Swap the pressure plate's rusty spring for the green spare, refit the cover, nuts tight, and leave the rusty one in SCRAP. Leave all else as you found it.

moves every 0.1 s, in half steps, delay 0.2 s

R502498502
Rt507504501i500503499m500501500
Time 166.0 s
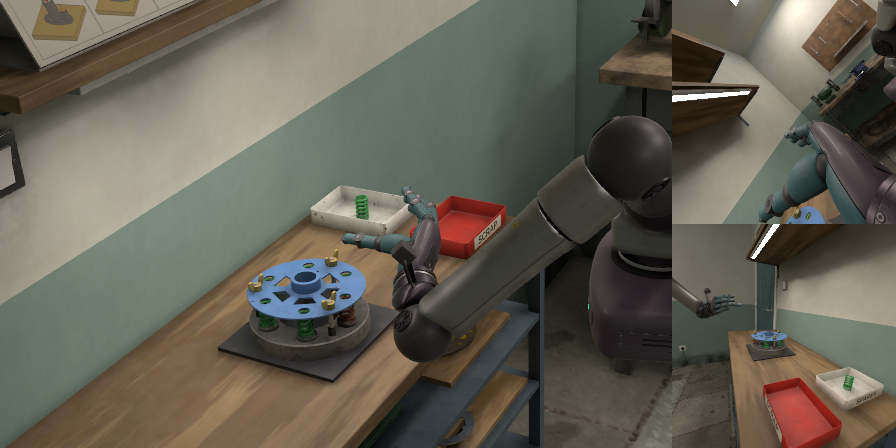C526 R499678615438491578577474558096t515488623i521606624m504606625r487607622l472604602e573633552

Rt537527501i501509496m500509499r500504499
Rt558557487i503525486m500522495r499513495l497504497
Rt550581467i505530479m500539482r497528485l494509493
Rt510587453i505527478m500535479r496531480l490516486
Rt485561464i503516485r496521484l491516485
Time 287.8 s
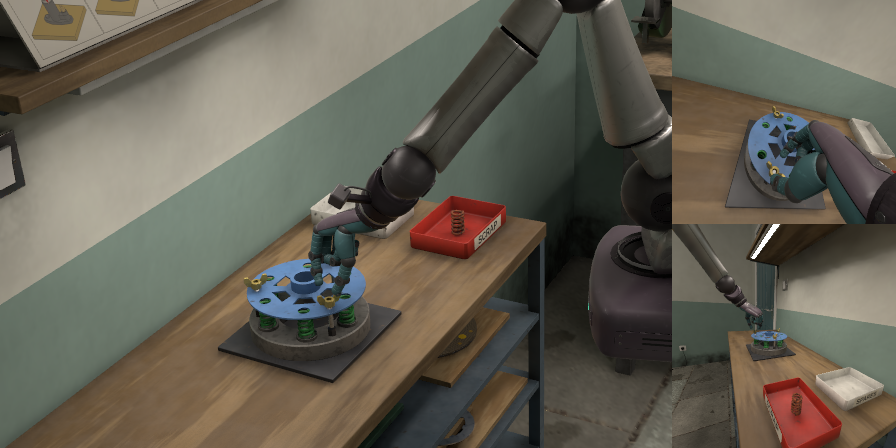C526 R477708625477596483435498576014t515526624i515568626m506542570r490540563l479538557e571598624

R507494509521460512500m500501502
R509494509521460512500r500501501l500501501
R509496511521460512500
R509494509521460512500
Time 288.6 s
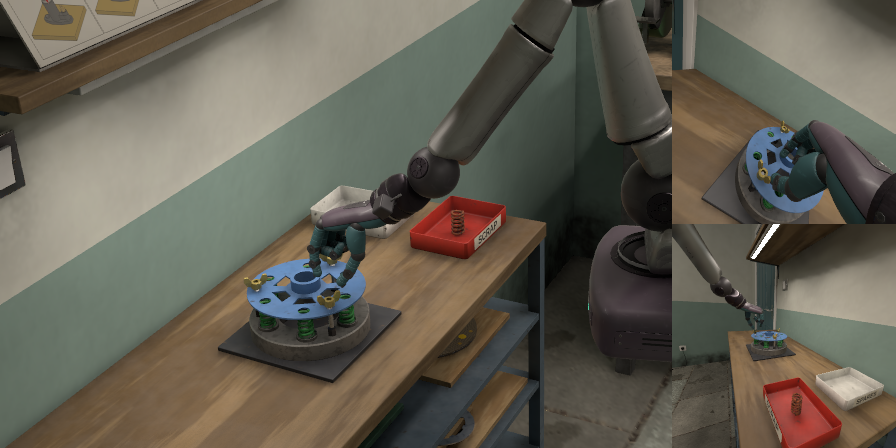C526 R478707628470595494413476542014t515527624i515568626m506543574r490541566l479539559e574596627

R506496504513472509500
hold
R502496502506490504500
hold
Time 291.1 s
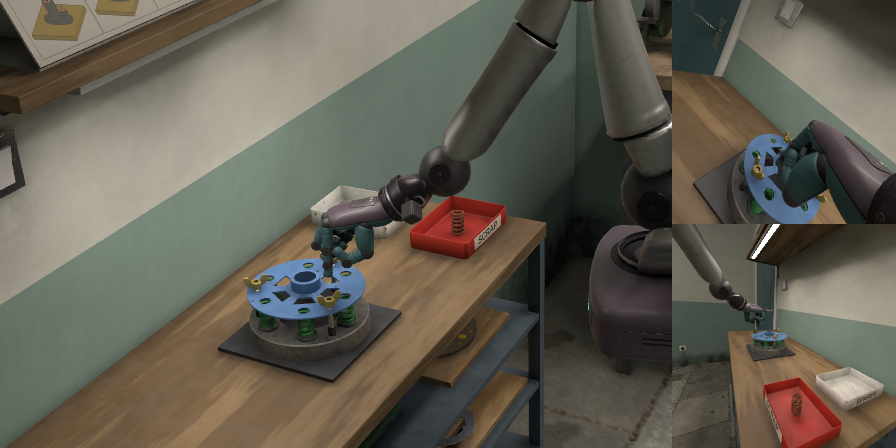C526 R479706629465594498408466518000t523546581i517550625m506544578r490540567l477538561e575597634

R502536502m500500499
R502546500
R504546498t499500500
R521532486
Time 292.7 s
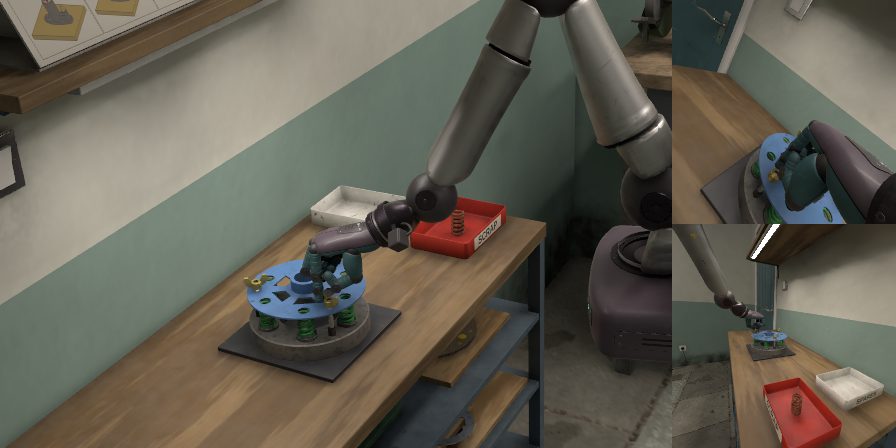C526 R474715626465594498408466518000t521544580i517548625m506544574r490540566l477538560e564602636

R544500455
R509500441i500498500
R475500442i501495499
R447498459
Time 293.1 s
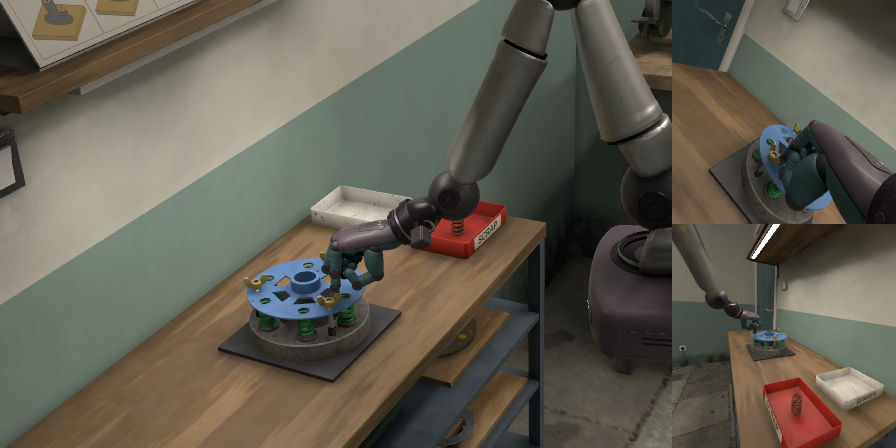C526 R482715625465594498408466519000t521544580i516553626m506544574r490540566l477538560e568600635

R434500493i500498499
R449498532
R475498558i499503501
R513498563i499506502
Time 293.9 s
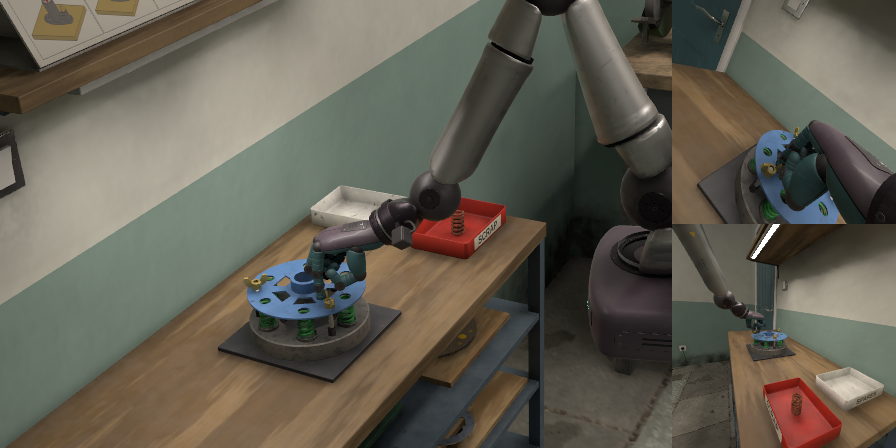C526 R476715628465594498408466518000t521544580i517550625m506544574r490540566l477538560e565602637

R513500439
R477500444i501491497
R448500455i501494498
R438500493i500499500
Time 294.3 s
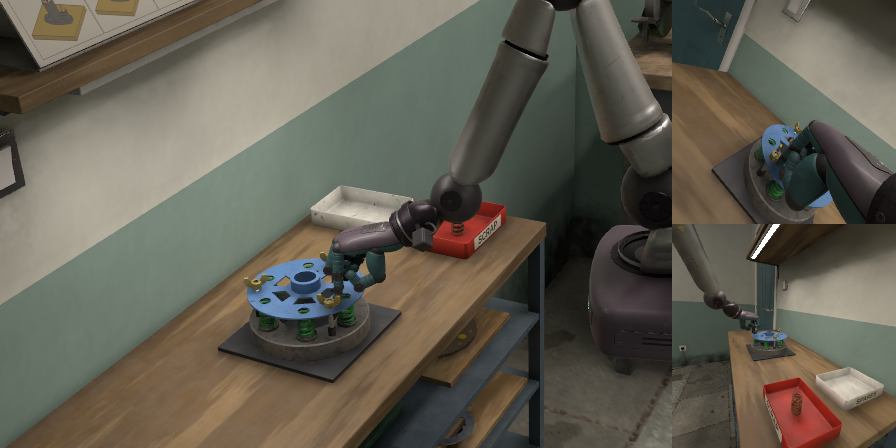C526 R481715622465593498408466519000t521544580i517547624m506544574r490540566l477538560e567600634

R446500528i500501500
R475498554
R507498565i499506502
R542498554i498508503
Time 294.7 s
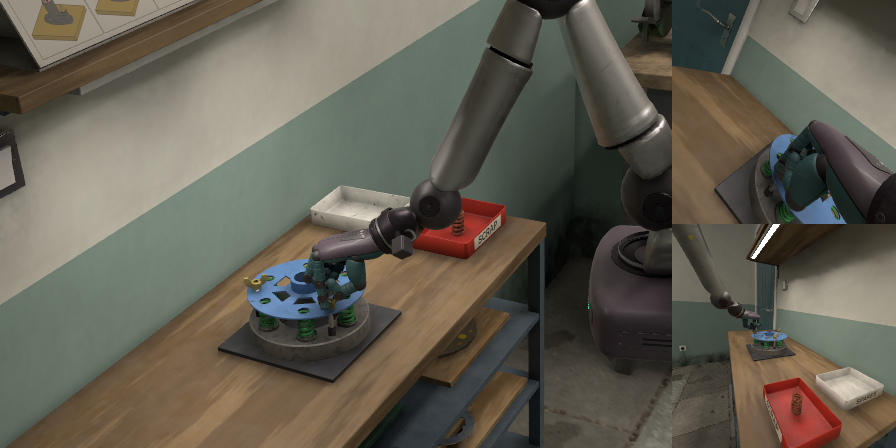C526 R474715621465594498408466518000t521544580i518541622m506544574r490540566l477538560e563602634

R564500529
R563500491
R548500460i499502501
R513500443i499500500
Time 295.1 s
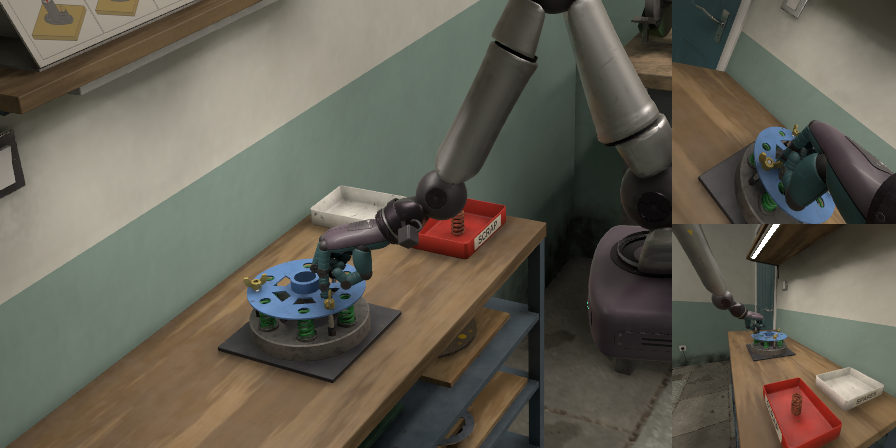C526 R478715628465594498408466518000t521544580i516552626m506544574r490540566l477538560e566601638

R481500440i500498499e478508478
R450500456i500497499
R433502480i500497499
R444500525i500499500
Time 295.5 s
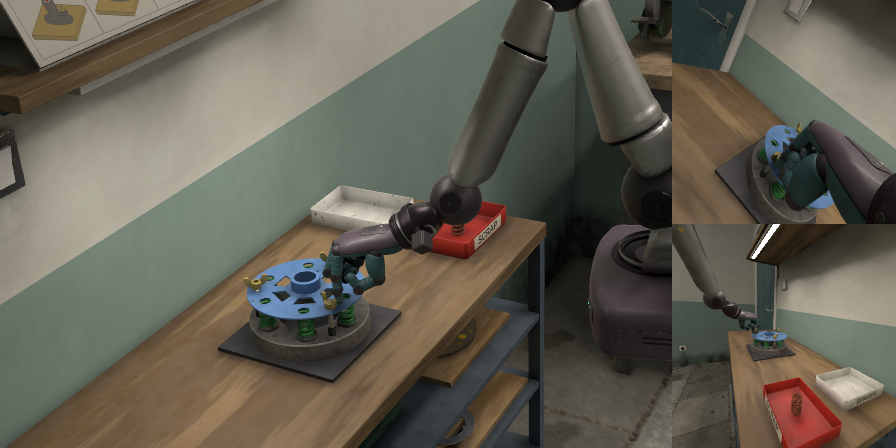C526 R481715622465593498408466519000t521544580i517548624m506544574r490540566l477538560e567600635

R467498553i500499500
R507498561i500501500
R536498553
R543498538i499502500
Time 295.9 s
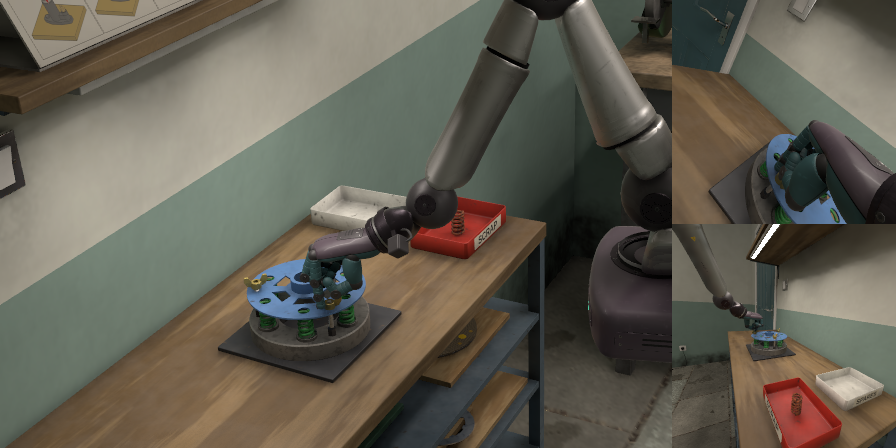C526 R473716623465594498408466518000t521544580i518543623m506544574r490540566l477538560e563603636

hold
Ri500499500
hold
Ri501495498
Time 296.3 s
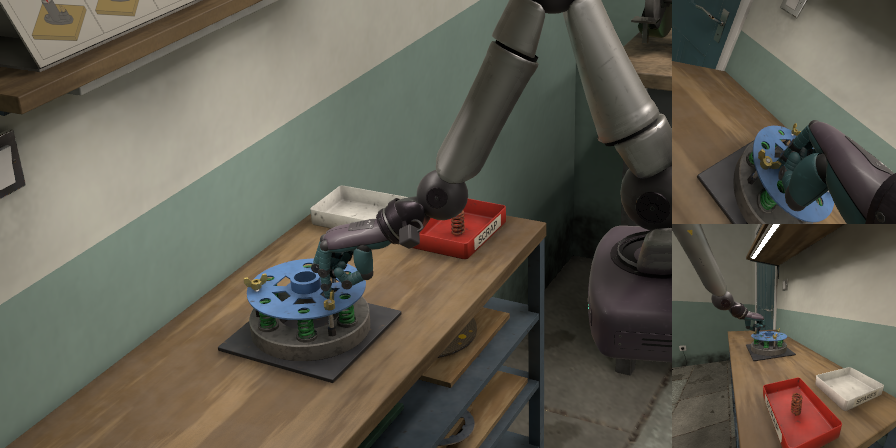C526 R478715629465593498408465518000t521544580i517548624m506544574r490540566l477538560e566602640

R504500500i501492497
Ri501494498
R508498499i501495498
R512498497i501493497
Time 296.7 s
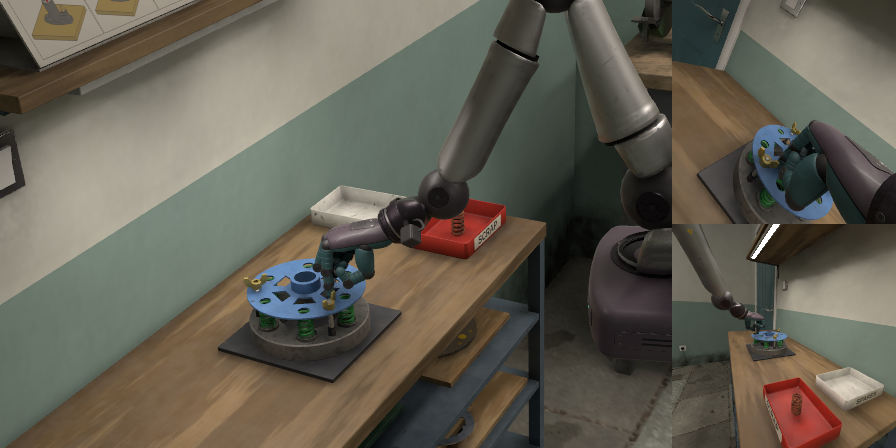C526 R478716629465594498408466518000t521544580i518546624m506544574r490540566l477538560e566602640

R514496495i501494497
R515496493
R515494491
R513496489
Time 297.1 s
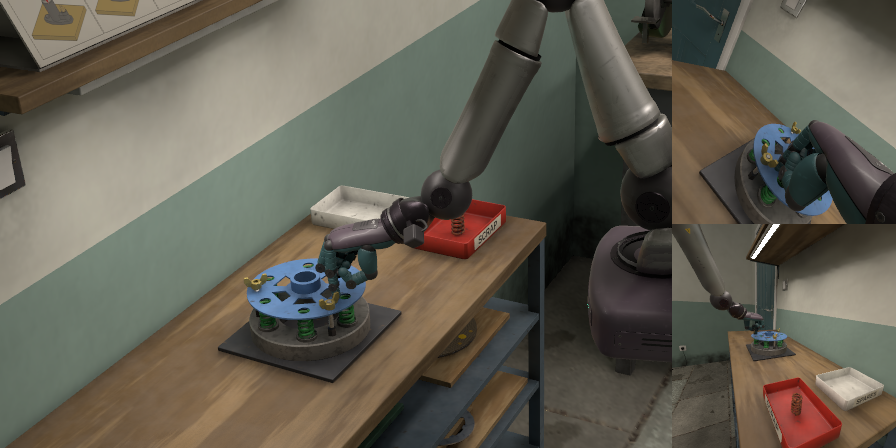C526 R479716629465594498408466518000t521544580i518542622m506544574r490540566l477538560e567601640

R513496487
R511498487i500497499
R509498487
R507498487i500498499
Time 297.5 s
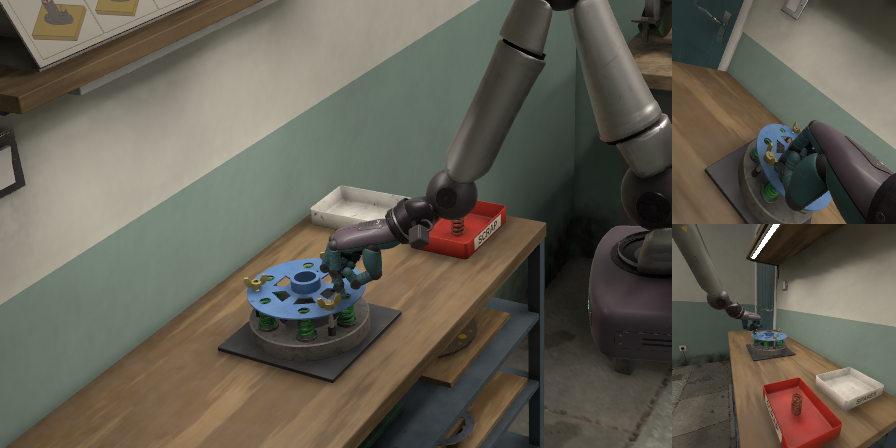C526 R481715627465594498408466518000t521544580i518541621m506544574r490540566l477538560e568601638

R505498486
R503498484
R503498484i500501500
R501498484
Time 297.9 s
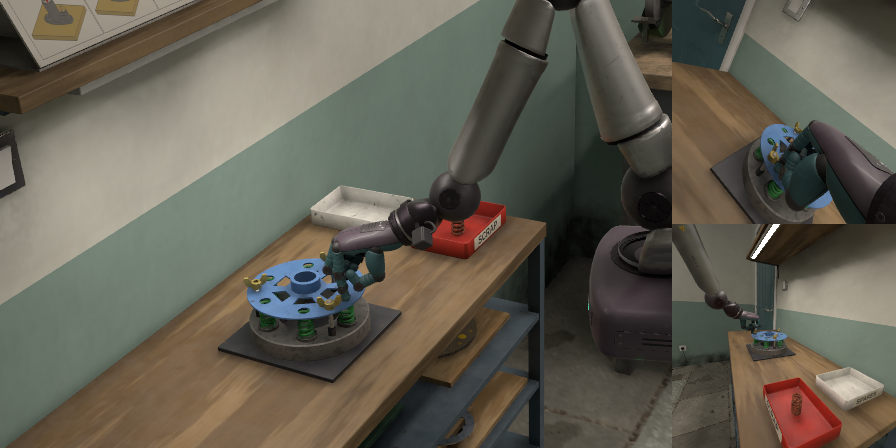C526 R482715626465594498408466518000t521544580i519540621m506544574r490540566l477538560e568600637

R499498484
R495498484
R493498483
R491498483
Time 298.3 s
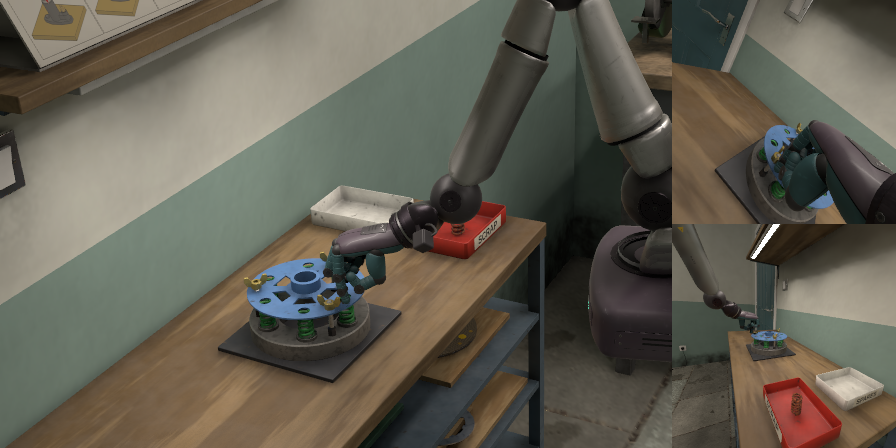C526 R482715624465594498408466519000t521544580i519540621m506544574r490540566l477538560e568600636

R489498483i500499500
R489498485
R502498500500500500500
hold
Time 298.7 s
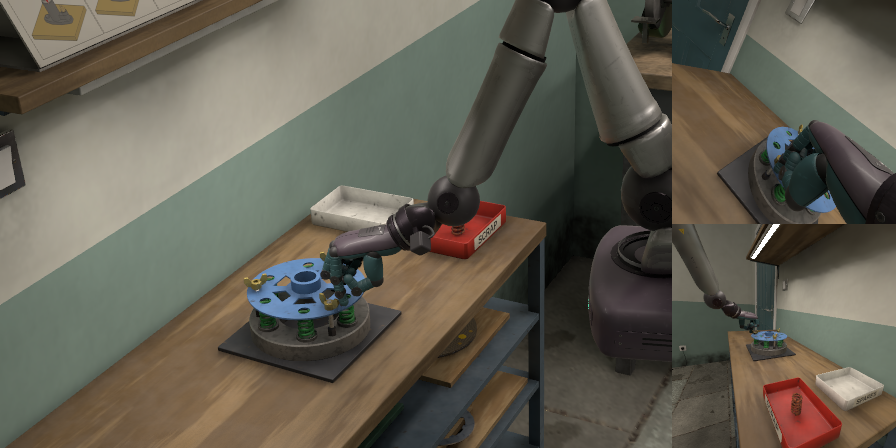C526 R481715622465594498408466519000t521544580i519539620m506544574r490540566l477538560e567600635

Ri500502501
hold
Ri499503502
Ri499504502
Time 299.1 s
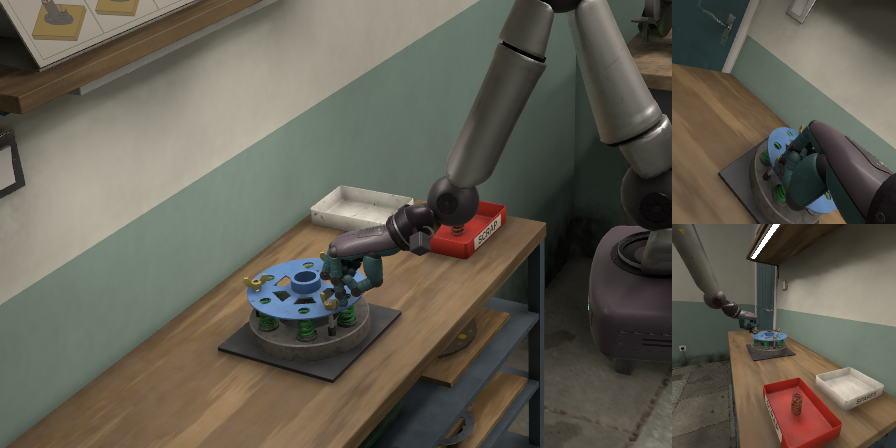C526 R481715622465594498408466519000t521544580i519540621m506544574r490540566l477538560e567600635

R504498502i499505502
R507498509i499505502
R513496517i499505502
R514486519
R511474517i500502501
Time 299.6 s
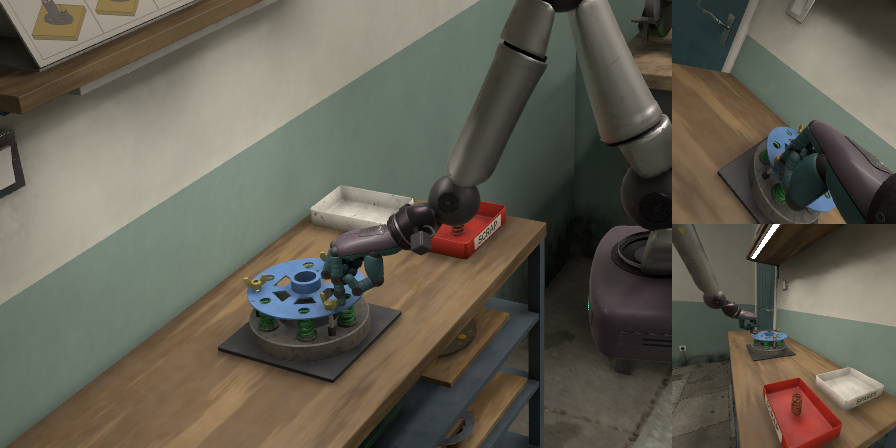C526 R482715623465594498408466519000t521544580i518545624m506544574r490540566l477538560e567600635

R503462512
R493456511
R470460526
R444470542
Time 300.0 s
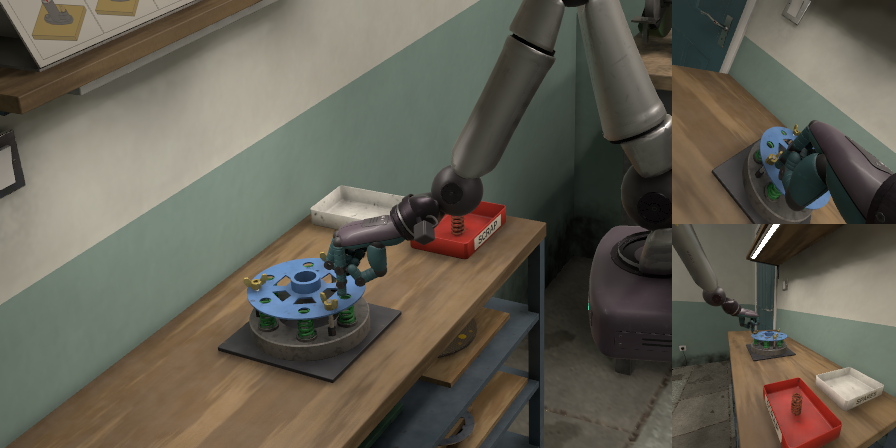C526 R483711625465594498408466519000t521544580i518548624m506544574r490540566l477538560e571599635

R421482558
R406492566
R400496570
R398496572
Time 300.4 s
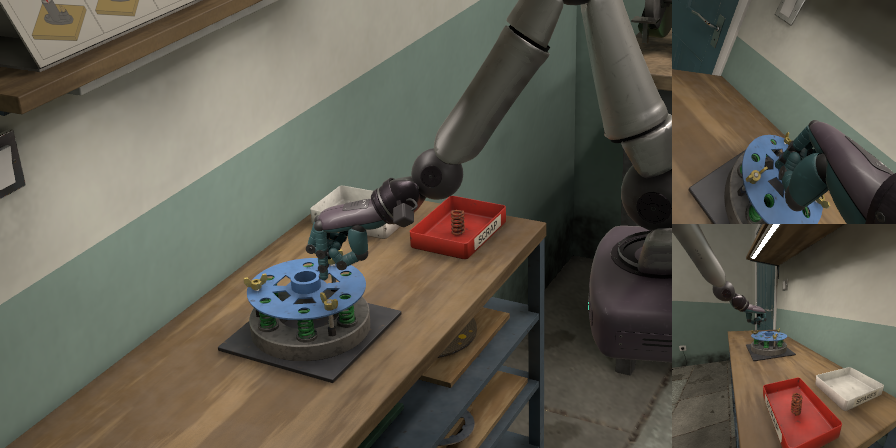C526 R474707631465594498408466519000t521544580i518547624m506544574r490540566l477538560e573598636

R404498568
R412498563
R430498550
R447498538
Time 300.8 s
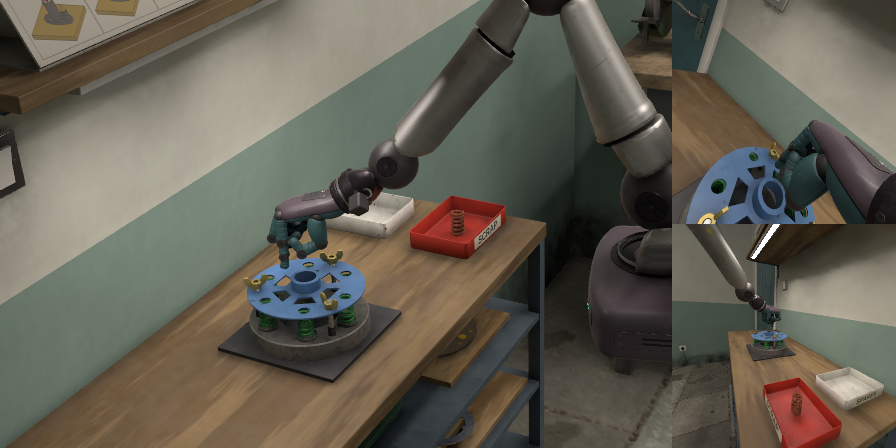C526 R459707642465594498408466519000t521544580i518547624m506544574r490540566l477538560e564603642

R468498525
hold
R496498506
hold
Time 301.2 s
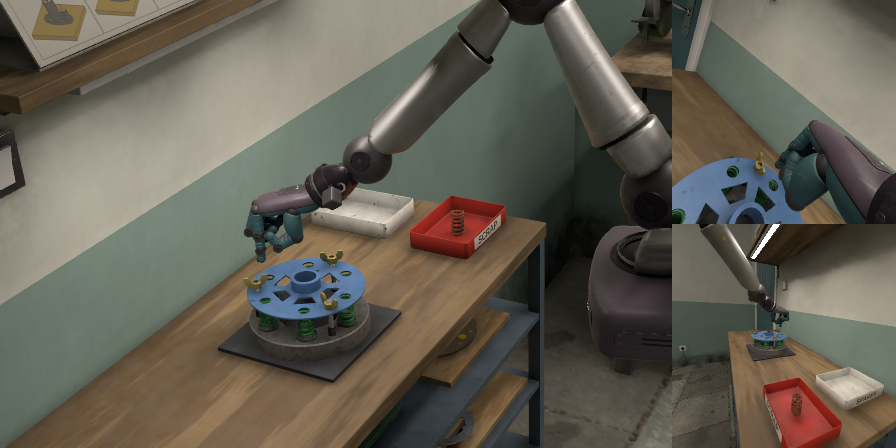C526 R451707647465594498408466519000t521544580i518547624m506544574r490540566l477538560e559607646

hold
R500516498
R498532496
R500544496
R502542494
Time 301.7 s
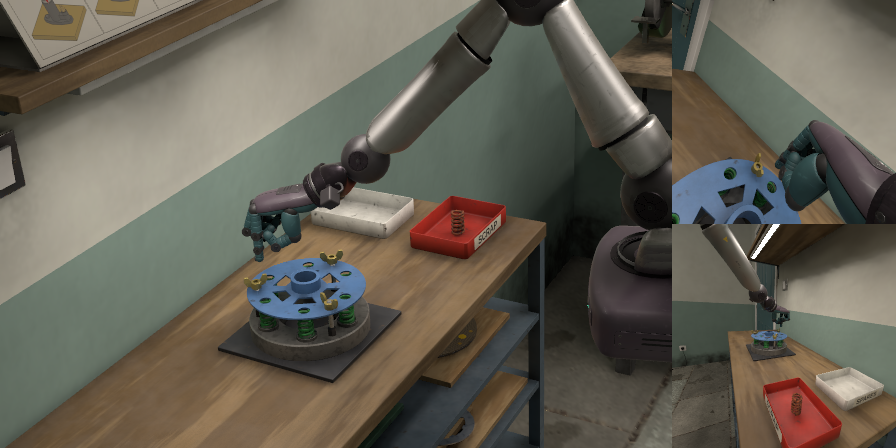C526 R450707648465594498408466519000t521544580i518547624m506544574r490540566l477538560e559608647

R519530484
R531516466
R520506448
R497502438
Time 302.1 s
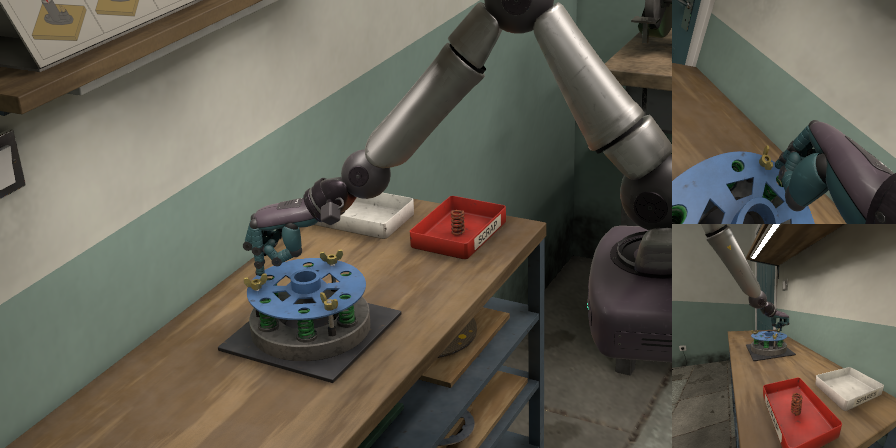C526 R450714647465594498408466519000t521544580i518547624m506544574r490540566l477538560e555611648

R466500447i500499499
R444500469i500499499
R441498505
R453498538i500502501
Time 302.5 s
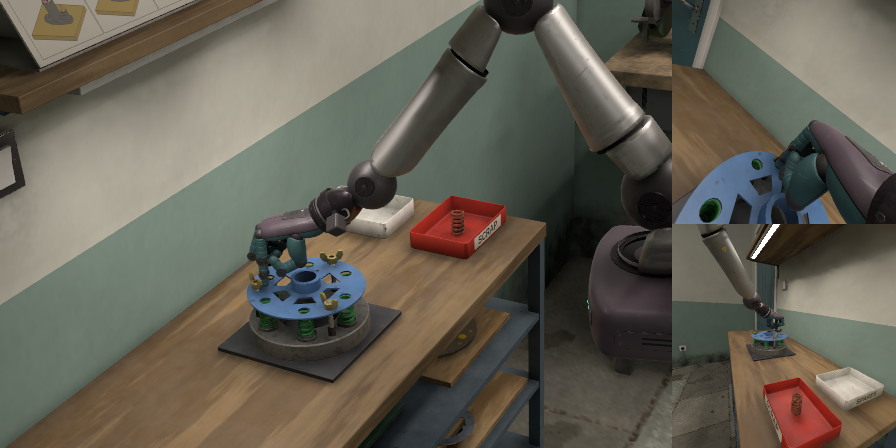C526 R451715639465594498408466519000t521544580i518546624m506544574r490540566l477538560e554610643

R487498559i499502501
R521498564i499503501
R550500544i499505502
R567498518i499505502e541484534
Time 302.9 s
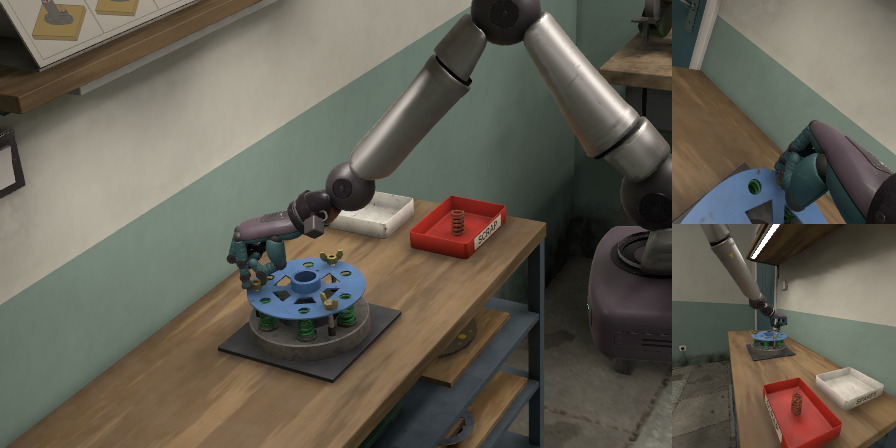C526 R443715642465594498408466518000t521544580i518544623m506544574r490540566l477538560e550613645

R560500479
R538500451
R501500440i500499500
R469500443
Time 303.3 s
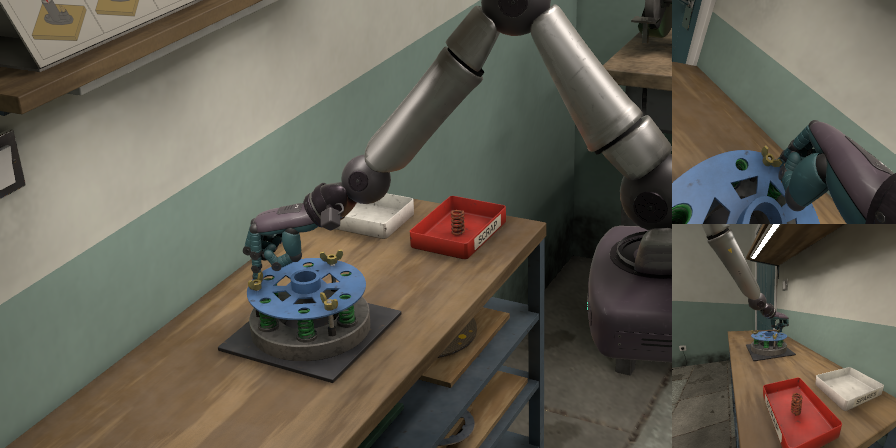C526 R451715646465594498408466519000t521544580i516553626m506544574r490540566l477538560e555611649

R443500459i500498499
R434500495i500499500
R453500534
R481498559
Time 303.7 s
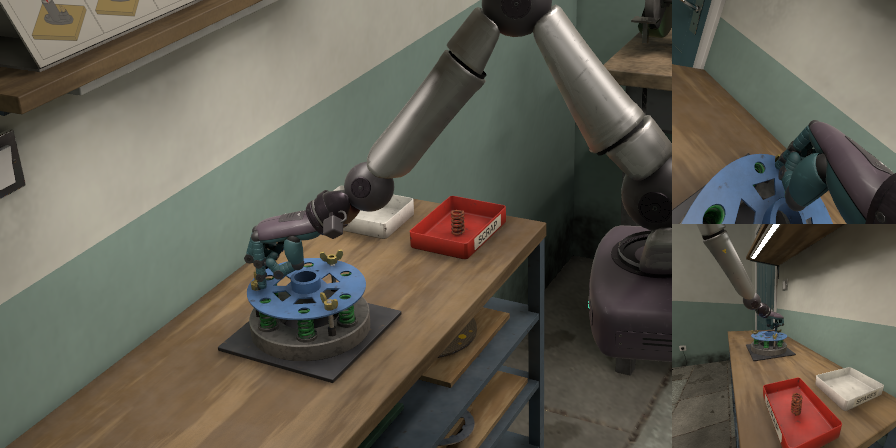C526 R449715638465594498408466519000t521544580i517547624m506544574r490540566l477538560e552611643

R521498562i499504502
R550498548
R565498517i499504501
R564498483
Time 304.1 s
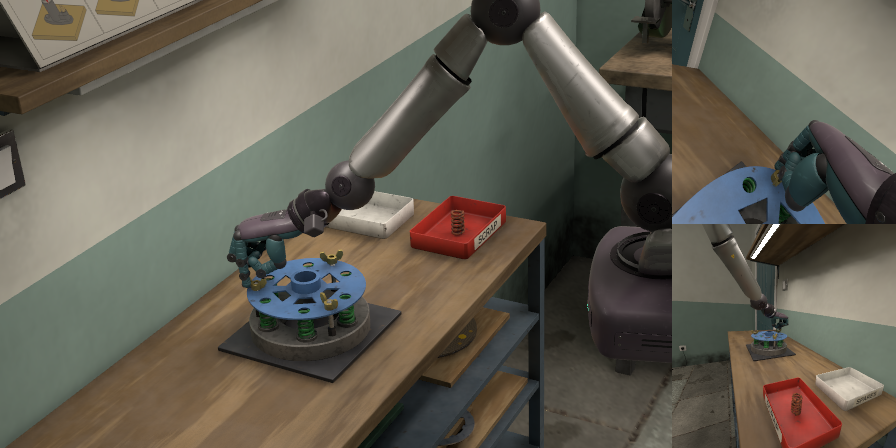C526 R445715645465594498408466519000t521544580i517547624m506544574r490540566l477538560e552613648

R538500453
R505500438i500501500
R470500445
R445500465
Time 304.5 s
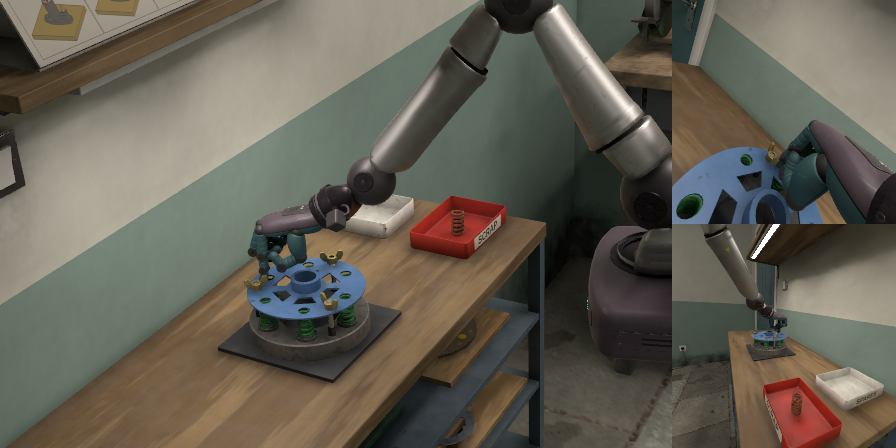C526 R452715644465594498408466519000t521544580i517549625m506544574r490540566l477538560e555611648

R440498499
R449498532i499504501
R481498557
R515498563
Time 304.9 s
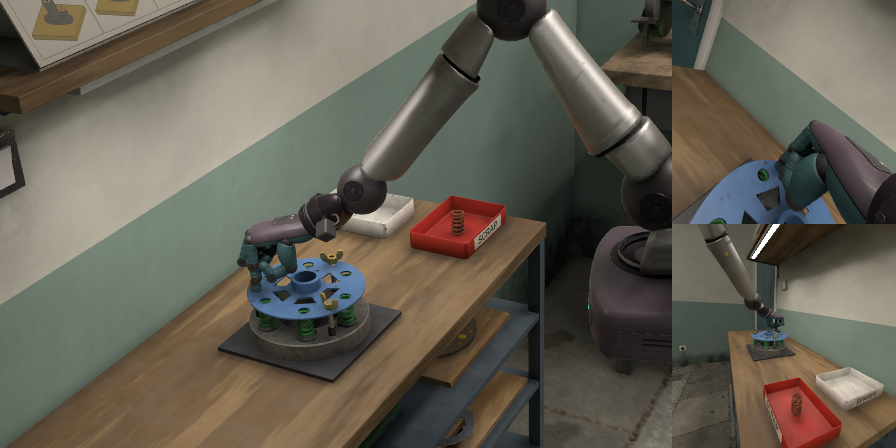C526 R446715638465594498408466519000t521544580i518545623m506544574r490540566l477538560e550613643

R548498548
R566498524i499505502
R561498485i499506502
R544500453i499504501e512482481
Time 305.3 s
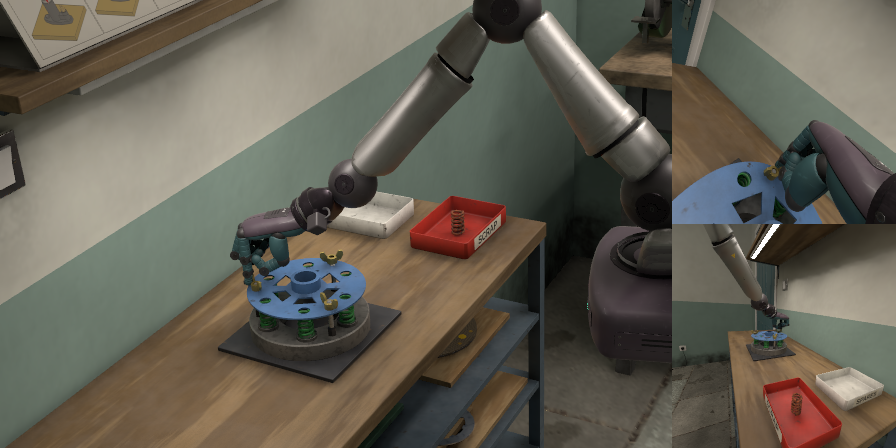C526 R445715645465594498408466519000t521544580i517547624m506544574r490540566l477538560e552614648

R505500438i500500499
R473500440i500499500
R445500457i500499500
R435502489i500501501
